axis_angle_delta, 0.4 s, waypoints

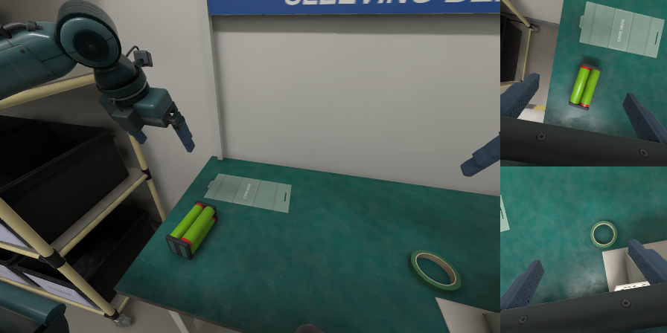R 434 -300 1097, 38 0 -92, 0 -100 0, 110. L 435 294 1067, 37 0 -93, -2 -100 -1, 109. Base. Head 15 36. Camera 114 22 1276, 78 20 -59, 25 -97 0

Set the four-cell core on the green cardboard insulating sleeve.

right position: 0.0 0.0 0.0
left position: -0.1 -2.4 -15.2; rotation: -0.03 0.60 -0.80 6.3
base: 0.0 0.0 0.0
